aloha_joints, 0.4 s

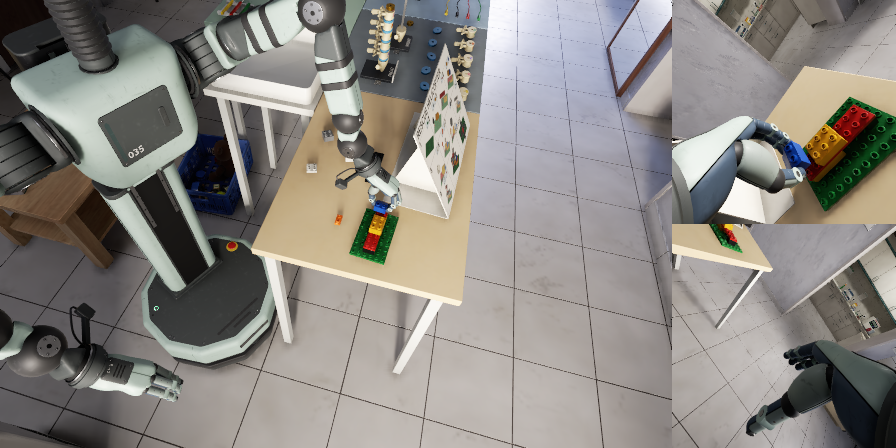R joints 127 76 44 118 41 1 -85, 452 -291 152, 0 0 -100, 82 57 0, 81, tips 13 -10 103, 18 89 104, 3 90 105, -11 90 102. L joints 128 23 -5 113 9 25 -2, 493 357 85, 0 1 -100, -93 -37 0, 26, tips 12 -18 104, 20 -57 105, 6 -58 105, -8 -35 47. Torso joints 742. Base. Camera 806 -222 908, -36 45 -82, 75 66 3
[2.240, 0.398, -0.095, 1.976, 0.160, 0.439, -0.035, 0.33, 0.012, -0.018, 0.104, 0.020, -0.057, 0.105, 0.006, -0.058, 0.105, -0.008, -0.035, 0.047, 2.225, 1.322, 0.763, 2.068, 0.710, 0.010, -1.478, 1.00, 0.013, -0.010, 0.103, 0.018, 0.089, 0.104, 0.003, 0.090, 0.105, -0.011, 0.090, 0.102, 0.742, 0.000, 0.000, 0.000]

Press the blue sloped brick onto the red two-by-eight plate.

[2.224, 0.401, -0.095, 1.972, 0.155, 0.449, -0.039, 0.15, 0.014, -0.038, 0.098, 0.018, -0.045, 0.102, 0.005, -0.050, 0.102, -0.008, -0.036, 0.046, 2.226, 1.323, 0.763, 2.069, 0.710, 0.010, -1.478, 1.00, 0.013, -0.010, 0.103, 0.018, 0.089, 0.104, 0.003, 0.090, 0.105, -0.011, 0.090, 0.102, 0.742, 0.000, 0.000, 0.000]
